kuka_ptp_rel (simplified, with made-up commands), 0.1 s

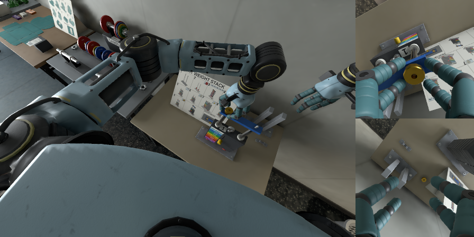R joints 75 58 -66 84 80 -100 -97, 524 -360 391, 0 0 -100, -51 86 0, 44, tips 18 -30 131, 19 30 131, -19 30 131, -19 -30 131. L joints 85 0 -85 83 84 -95 -46, 413 -91 373, 0 1 -100, 63 78 1, 26, tips 19 21 131, 19 -21 131, -19 -21 131, -19 21 131. Torso joints 848. Base. Camera 113 19 787, 42 16 -90, 34 -94 0

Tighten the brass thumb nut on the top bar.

R: PTP_REL {A1 0.32, A2 -0.05, A3 0.12, A4 -0.06, A5 0.09, A6 -0.40, A7 -0.01}
R: GRIP(44.2)
L: PTP_REL {A1 0.86, A2 -0.07, A3 -0.40, A4 -0.20, A5 0.88, A6 0.27, A7 11.51}
SET_torso({t1 -3.1})
